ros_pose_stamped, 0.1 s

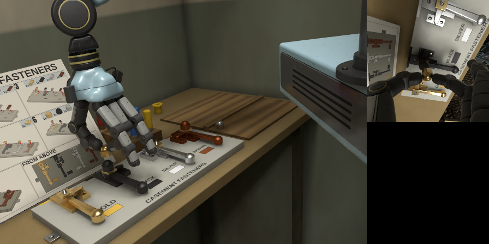R 322 564 99, -7 -4 -100, -52 -85 7, 19, tips 0 -23 158, 30 95 176, 0 19 161, -30 95 176. Base. Camera -372 403 401, 94 -1 -35, -6 -99 -11
pose: {position: {x: 0.3223, y: 0.5639, z: 0.0994}, orientation: {x: 0.961, y: -0.272, z: -0.027, w: 0.030}}
gripper: {position: 0.0187}
thumb: {thumb_x: 0.0000, thumb_y: -0.0234, thumb_z: 0.1584}
index: {index_x: 0.0303, index_y: 0.0954, index_z: 0.1763}
middle: {middle_x: 0.0000, middle_y: 0.0186, middle_z: 0.1606}
ring: {ring_x: -0.0303, ring_y: 0.0951, ring_z: 0.1762}
base: {forward: 0.0000, left: 0.0000, turn_left: 0.000}

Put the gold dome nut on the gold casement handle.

pose: {position: {x: 0.2821, y: 0.6107, z: 0.0971}, orientation: {x: 0.991, y: -0.127, z: -0.019, w: 0.029}}
gripper: {position: 0.0039}
thumb: {thumb_x: 0.0000, thumb_y: -0.0153, thumb_z: 0.1542}
index: {index_x: 0.0303, index_y: 0.0950, index_z: 0.1764}
middle: {middle_x: 0.0000, middle_y: 0.0059, middle_z: 0.1543}
ring: {ring_x: -0.0303, ring_y: 0.0955, ring_z: 0.1755}
base: {forward: -0.0001, left: 0.0000, turn_left: 0.000}
